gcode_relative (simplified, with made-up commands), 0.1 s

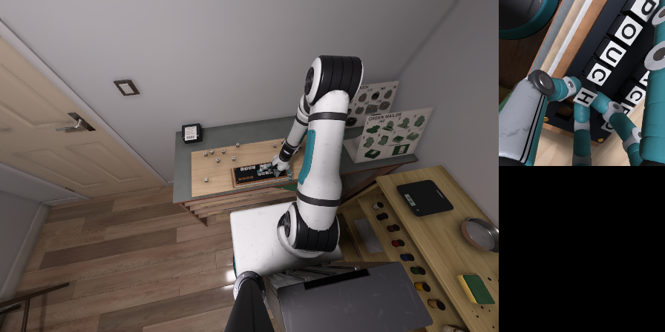R 439 -62 879, 2 15 -99, 93 -37 -4, 14, tips 0 -15 146, 100 -33 140, 10 13 147, -8 11 145, -90 -29 145. Base. Head -10 60. Camera 8 174 1748, 49 -9 -87, -17 -98 0

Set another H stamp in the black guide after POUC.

G91 G1 X-0.3 Y-0.5 Z-2.1 A0.0 B0.0 C0.0 S0.0
